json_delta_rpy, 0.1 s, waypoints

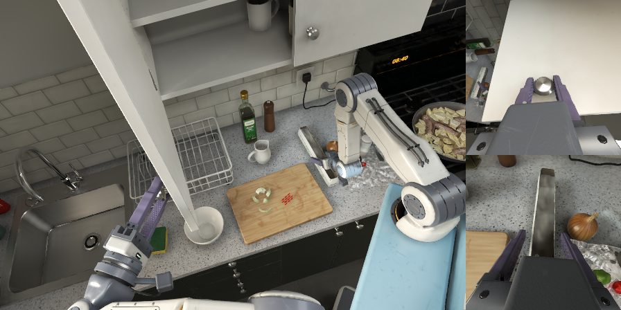R 613 -486 46, 53 -53 -67, -71 -71 0, 62. L 763 138 616, 19 -98 0, 0 0 100, 34. Camera 441 303 1088, 39 -49 -78, -86 -49 -13

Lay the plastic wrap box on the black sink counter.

{"right": {"position": {"x": -2.7, "y": 2.6, "z": 29.1}, "rotation": {"roll": 0.5, "pitch": -0.2, "yaw": 0.0}, "grip": 0.91}, "left": {"position": {"x": -23.5, "y": -28.4, "z": -0.2}, "rotation": {"roll": 0.1, "pitch": 0.1, "yaw": -0.6}, "grip": 0.34}}
